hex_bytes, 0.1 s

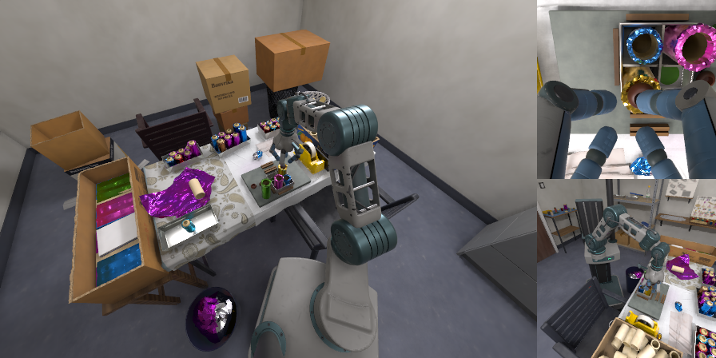R 74 627 568, 0 100 0, -96 0 27, 34, tips 0 -26 157, 27 0 157, 0 27 157, -27 0 157. Base. Head 19 54. Camera 765, 0 81 59, 100 0 0

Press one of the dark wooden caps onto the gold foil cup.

812805833800800800C98800800800800800800800800800800800800800800800800800
